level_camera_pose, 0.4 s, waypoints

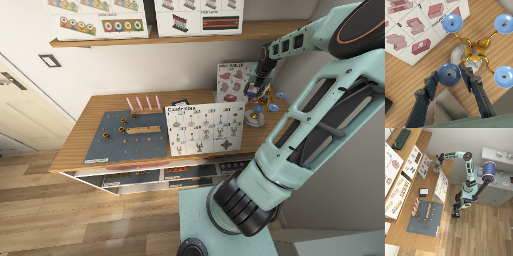R 346 472 611, 16 93 33, 93 -3 -37, 54. Base. Head -7 53. Camera 716, 0 80 60, 100 0 0
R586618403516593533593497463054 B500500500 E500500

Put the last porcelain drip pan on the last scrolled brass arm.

R586621403517593532593495464044
